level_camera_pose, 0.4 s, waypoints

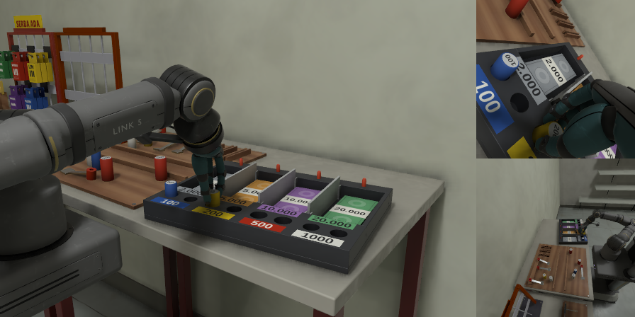R -51 272 694, 2 100 0, 27 0 96, 17, tips 12 27 106, 19 55 106, 3 57 107. Base. Camera 324, 0 29 96, 100 1 0
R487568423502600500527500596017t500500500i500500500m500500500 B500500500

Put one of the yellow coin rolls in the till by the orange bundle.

R487568424502600500527500596025t500494500i500505500m500505500
